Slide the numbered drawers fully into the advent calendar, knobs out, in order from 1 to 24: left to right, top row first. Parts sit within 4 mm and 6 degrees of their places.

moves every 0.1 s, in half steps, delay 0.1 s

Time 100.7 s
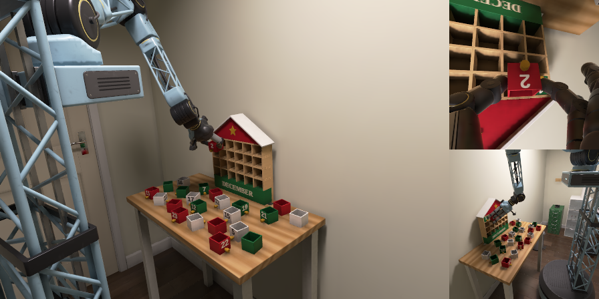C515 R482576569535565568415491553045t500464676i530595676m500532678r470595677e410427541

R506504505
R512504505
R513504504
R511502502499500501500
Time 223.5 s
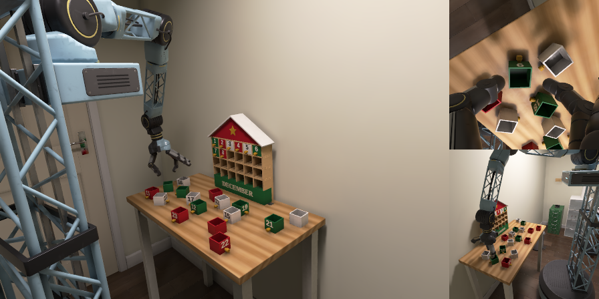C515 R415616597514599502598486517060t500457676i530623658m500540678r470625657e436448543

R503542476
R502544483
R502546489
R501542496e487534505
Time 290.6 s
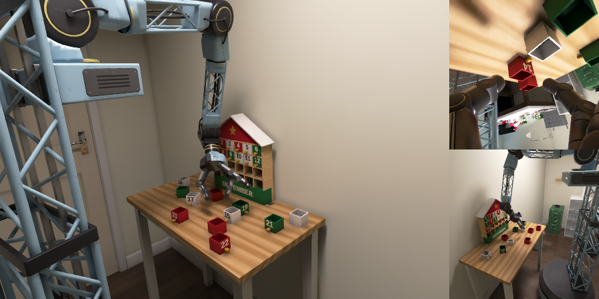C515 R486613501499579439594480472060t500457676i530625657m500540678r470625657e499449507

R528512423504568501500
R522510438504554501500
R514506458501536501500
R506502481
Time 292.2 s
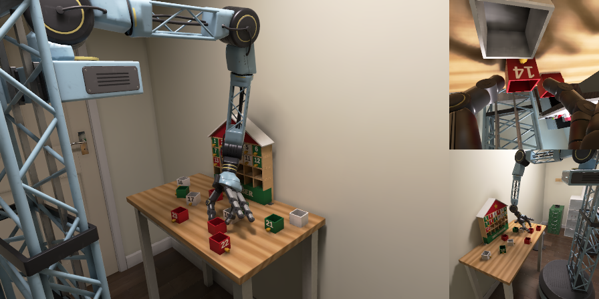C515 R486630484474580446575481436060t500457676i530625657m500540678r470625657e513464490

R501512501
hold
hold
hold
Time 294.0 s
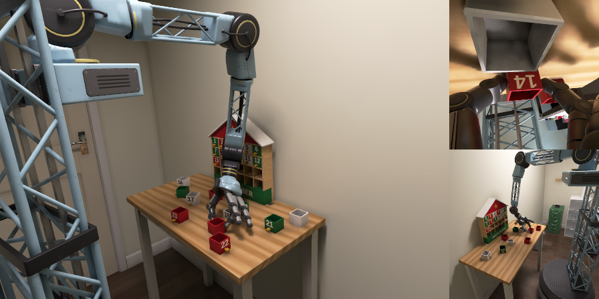C515 R487632484475580446575481436049t500462676i530615665m500534678r470613666e513465490

R500452500t500510498i500496503m500485496r500495503
R500424503500498500500t500513497i500494504m500482495r500492505
R497410506500494500500i500492505e496414499
R494416521499476501500t500514497i500493505m500482495r500492505e474422528
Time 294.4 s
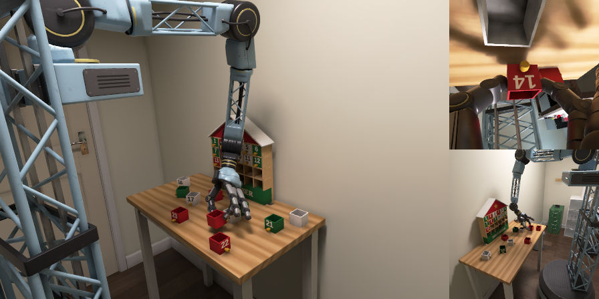C515 R487619485476581446576481438046t500463676i530609669m500532677r470607670e513452489

R489438544497450503500i500493504r500492505e445448569
R483464563496430504500i500494503r500492504
R481482570496422502500i500497501m500481495r500493503
R483490569494420500500i500496502r500495502
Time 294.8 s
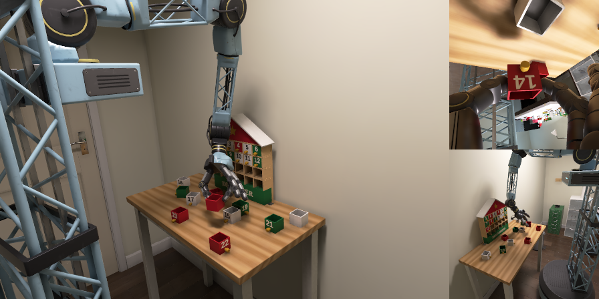C515 R485609495499580440595482475046t500464676i530602673m500532677r470598675e500444505

R483494566496420499500i500495502
R483496566496422499500e399492586
R484494564496422499500i500496502r500499501e398490577
R484494564496420499500i500497501e397488570
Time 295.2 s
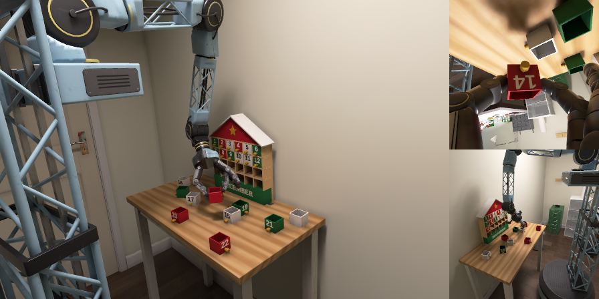C515 R483608509531578446594483530046t500464676i530597675m500532677r470595676e480442522

R485494563497420497500
R484494561497420497500
R484494561497420497500
R487494561497420497500
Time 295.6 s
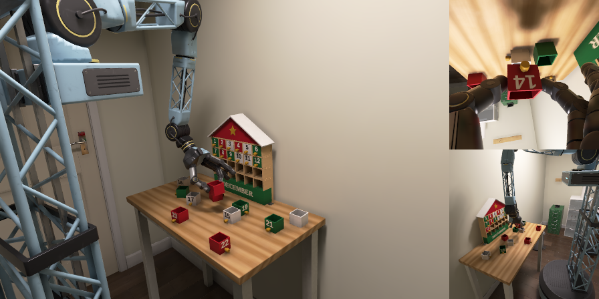C515 R480606522556577469563484576046t500464676i530594676m500532677r470595676e461440533

R488494560498420496500
R489494558498420496500
R489494558500420497500e448498518
R492494558501422496500e472500510
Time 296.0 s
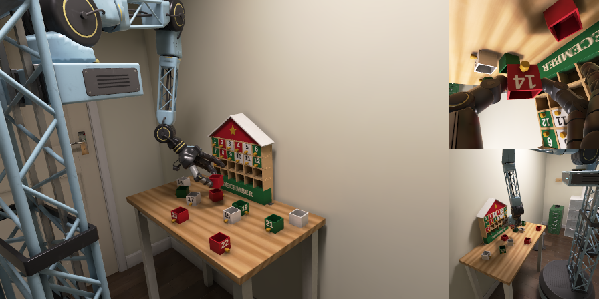C515 R479605536566575503513485598046t500464676i530594676m500532677r470595676e447438538

R494492557501424496500e485502505
R494494557501424496500e503504500
R495494555501426496500
R498496555503426497500
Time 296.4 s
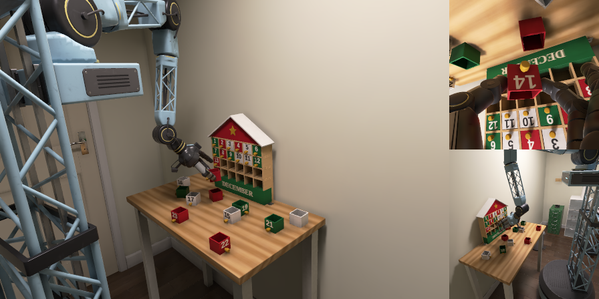C515 R477604549557574536461486591046t500464676i530594676m500532677r470595676e446438539

R499494554503426497500
R501494555503428497500
R509494558503434497500
R519496559504444498500
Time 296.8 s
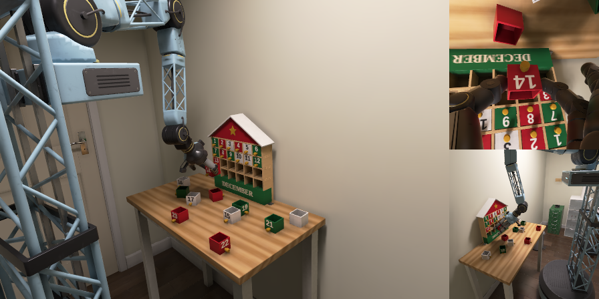C515 R476602561534573560422487561046t500464676i530595676m500532677r470595676e451438537

R532498551503466500500e549498480
R537498540501486501500
R528498523
hold
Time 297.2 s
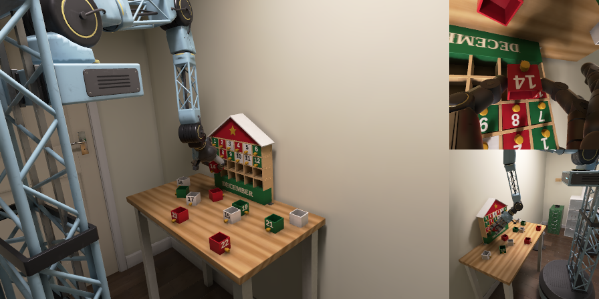C515 R482602570525572565414486548046t500464676i530594676m500532677r470595676e457437534

R503500500
hold
hold
hold
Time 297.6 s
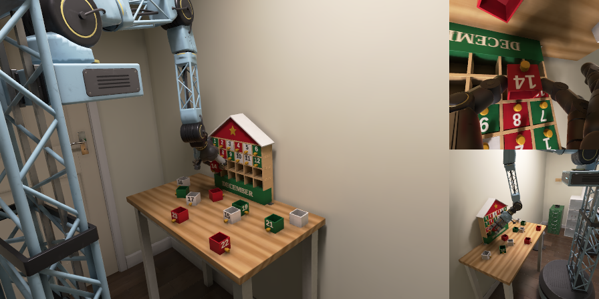C515 R482602570525572565414486548046t500464676i530595676m500532677r470595676e458437534

R500502500501502496500
R501504501503506491500
R506506503503508491500
R509504505
R511502502500502497500
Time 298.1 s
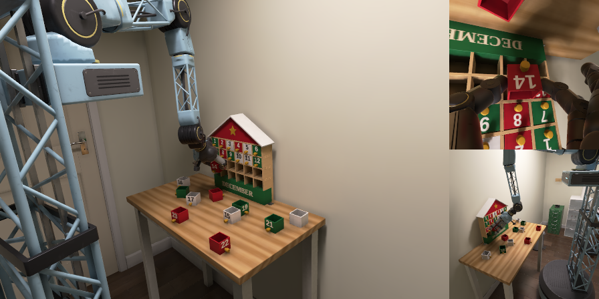C515 R483603570530570565415489551046t500464676i530594676m500532677r470595676e454440536

R513502501
R510502504496502502500
R507500507495506506500
R506494511493508507500
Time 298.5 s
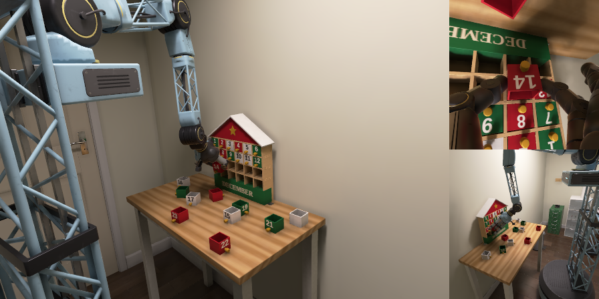C515 R485603571531571563416490553046t500464676i530595676m500532677r470595676e455439535

R506492511492510509500
R506492511490510507500
R506494511493510507500
R505496510495508506500
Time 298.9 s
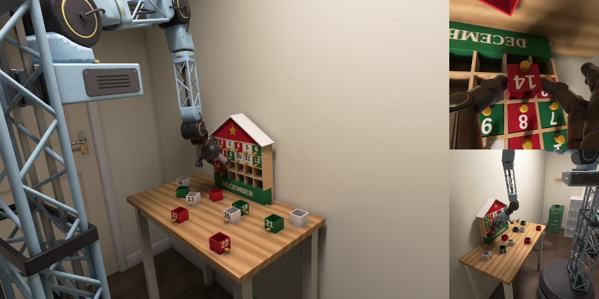C515 R486602573531576557420488559046t500464676i530595676m500533677r470595676e454434535

R506496508496506504500
R506496508497504503500
R505498507
R504500504499502501500
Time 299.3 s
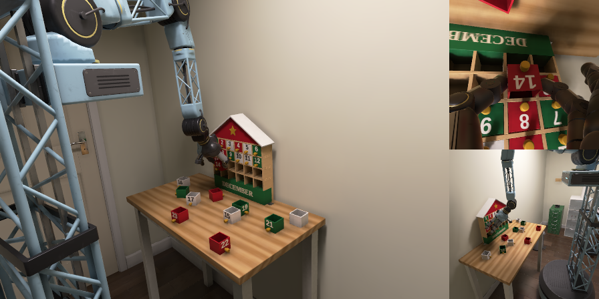C515 R487602575531578554423487562046t500464676i530595676m500533677r470595676e455432534

R503500503
hold
hold
Rt500512497m500484496
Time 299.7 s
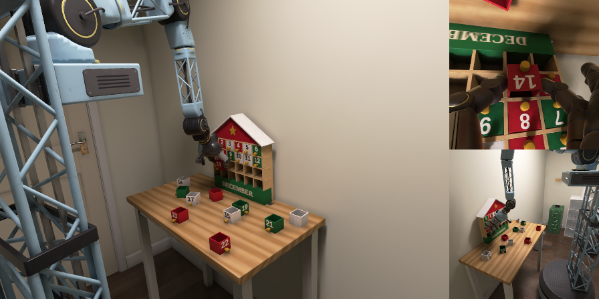C515 R488602575531578554423487563046t500464676i530595676m500533677r470595676e455432534

Rt500505499m500493499
Rt500499500m500500501
Rm500501500
Rt500499500
Rt500499500m500500499
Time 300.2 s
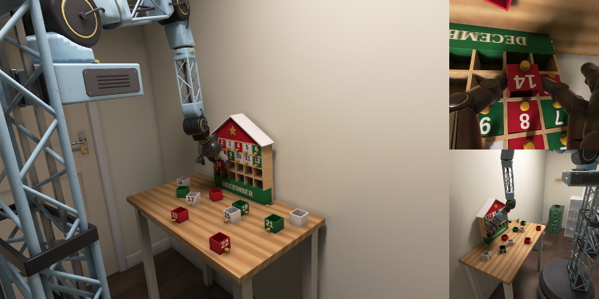C515 R488602575531578554423487563050t500462676i530595676m500535678r470595676e455432534

Rt500498500m500501500
Rt500494500i500506498m500505500r500505497
Ri500517491m500506500r500517491
Rt500497500i500520489r500519489
